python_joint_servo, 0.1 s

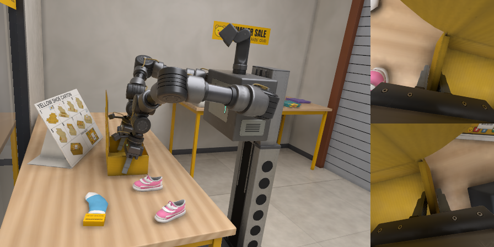R joints 101 19 -120 104 -61 -12 -7, 564 -162 33, 29 -1 -96, -1 -100 0, 23. L joints 101 8 -121 97 -59 -8 -2, 564 87 27, 27 0 -96, 0 -100 0, 18. Torso joints 652. Base. Camera 696 1188 550, -31 -91 -27, -95 30 9
right.servo_j([1.767, 0.340, -2.087, 1.807, -1.060, -0.209, -0.123])
right.gripper.move(0.023)
left.servo_j([1.769, 0.139, -2.108, 1.695, -1.034, -0.140, -0.034])
left.gripper.move(0.018)
torso.move(0.652)
base.move(0.000, 0.000, 0.000)

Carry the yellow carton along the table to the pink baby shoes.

right.servo_j([1.855, 0.358, -2.044, 1.867, -1.121, -0.152, -0.081])
right.gripper.move(0.044)
left.servo_j([1.842, 0.153, -2.067, 1.737, -1.083, -0.093, -0.002])
left.gripper.move(0.044)
